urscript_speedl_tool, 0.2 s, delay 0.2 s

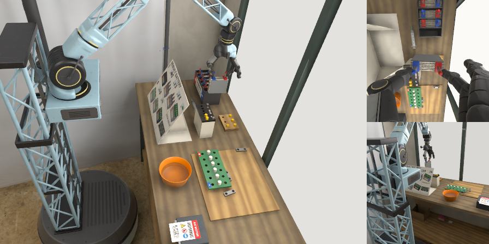R 270 861 1332, 0 100 0, 99 0 14, 66, tips 0 -48 176, 30 95 176, 0 42 178, -30 95 176. Base. Camera 1168, 5 68 73, 100 -8 0

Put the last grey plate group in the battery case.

speedl(in_tool([0.163, 0.020, 0.057, -0.04, 0.00, -0.08]), a=5)
rq_move(169)
set_thumb([0.000, 0.000, 0.000])
set_index([0.000, 0.000, 0.000])
set_middle([0.000, 0.000, 0.000])
set_ring([0.000, 0.000, 0.000])
set_base([0.000, 0.000, 0.00])
